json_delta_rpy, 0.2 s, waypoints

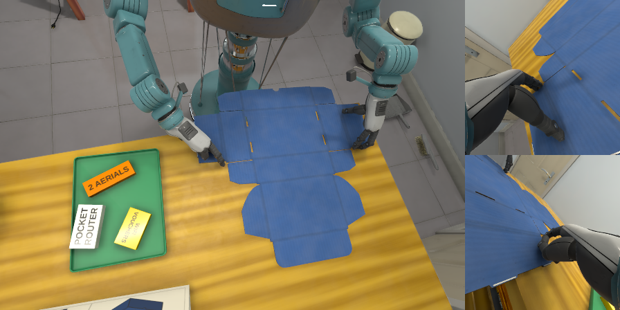R 548 -69 811, 15 23 -96, 54 79 28, 0, tips 33 78 95, 26 108 122, 6 41 64. L 400 370 840, -9 -4 -100, -93 -35 10, 96, tips 15 12 123, 21 -106 124, 4 -107 125. Base. Camera 760 -40 1449, -33 8 -94, -12 99 12

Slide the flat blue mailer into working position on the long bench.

{"right": {"position": {"x": 0.1, "y": 4.1, "z": -5.1}, "rotation": {"roll": -1.1, "pitch": 0.7, "yaw": -0.2}, "thumb": {"thumb_x": -0.2, "thumb_y": 0.4, "thumb_z": 0.0}, "index": {"index_x": 0.2, "index_y": 0.1, "index_z": -0.1}, "middle": {"middle_x": 0.0, "middle_y": 0.0, "middle_z": -0.1}}, "left": {"position": {"x": -19.1, "y": -2.6, "z": -4.0}, "rotation": {"roll": -0.4, "pitch": 1.3, "yaw": 0.2}, "thumb": {"thumb_x": 0.0, "thumb_y": -0.3, "thumb_z": 0.1}, "index": {"index_x": 0.0, "index_y": 0.2, "index_z": 0.1}, "middle": {"middle_x": -0.2, "middle_y": 6.1, "middle_z": 1.7}}, "base": {"forward": 0.0, "left": 0.1, "turn_left": 0.0}}
